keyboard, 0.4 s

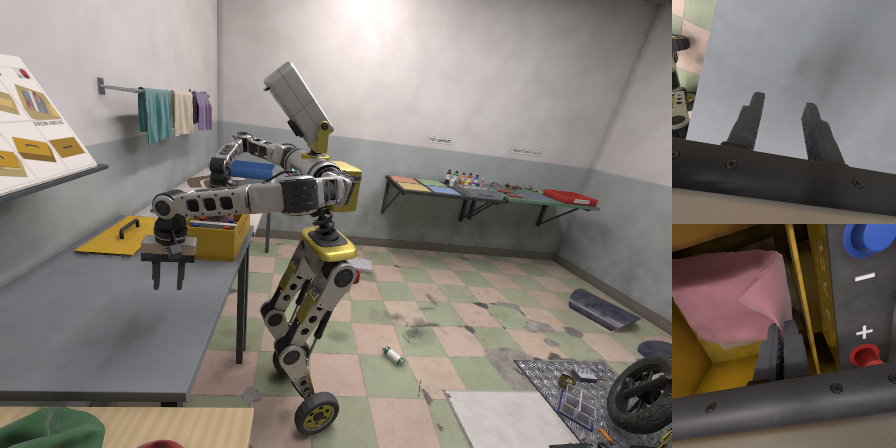R -424 476 1200, 1 100 0, 8 0 -100, 4. L -358 458 659, -8 100 -3, -94 -9 -32, 39. Base. Camera 1400, 5 35 94, 99 -13 0

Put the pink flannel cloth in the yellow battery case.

R> d2 f6 w24 e3 x4
